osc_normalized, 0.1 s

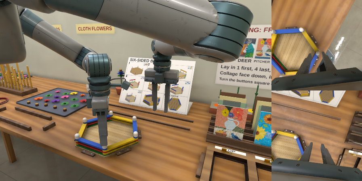R 561 -200 120, 0 0 -100, 49 -87 0, 36. L 301 -177 76, 0 0 -100, -52 -86 0, 46. Base. Camera 50 -681 440, 59 74 -32, 78 -62 -1

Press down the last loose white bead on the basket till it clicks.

[-0.002, 0.002, 0.002, 0.000, 0.000, 0.000, 0.43, 0.034, 0.135, 0.092, 0.005, -0.010, 0.008, -0.25, 0.000, 0.000, 0.000]
